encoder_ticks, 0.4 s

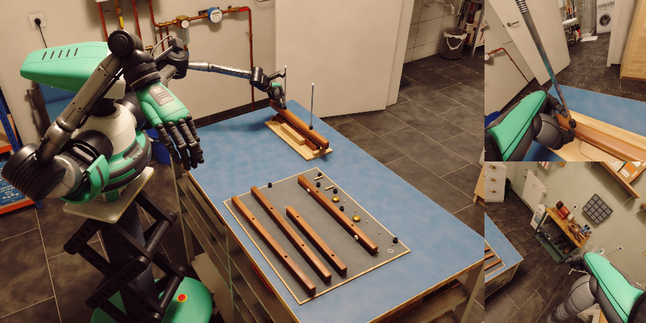R joints 151 49 -96 80 -92 113 -130, 431 -321 594, 0 0 -100, 88 -48 0, 96, tips 15 -12 123, 21 106 124, 4 106 125, -13 107 122, -28 104 102. L joints 78 97 -90 81 56 -50 99, 404 740 123, 37 -1 -93, -1 -100 0, 14, tips 15 -26 125, 15 -68 125, 7 -43 70, -10 -40 64, -21 -38 57. Torso joints 308. Base. Camera 797 -997 1096, -26 77 -58, 95 29 -5
3767,2611,958,2956,1000,3335,568,96,15,-12,123,21,106,124,4,106,125,-13,107,122,-28,104,102,2940,3154,1020,2965,2681,1479,3171,14,15,-26,125,15,-68,125,7,-43,70,-10,-40,64,-21,-38,57,308,0,0,2048

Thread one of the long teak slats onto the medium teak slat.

3766,2610,958,2955,1000,3334,567,96,15,-12,123,21,106,124,4,106,125,-13,107,122,-28,104,102,2953,3206,1058,3012,2700,1440,3130,14,15,-26,125,15,-67,125,6,-43,73,-10,-41,65,-21,-39,59,308,0,0,2048
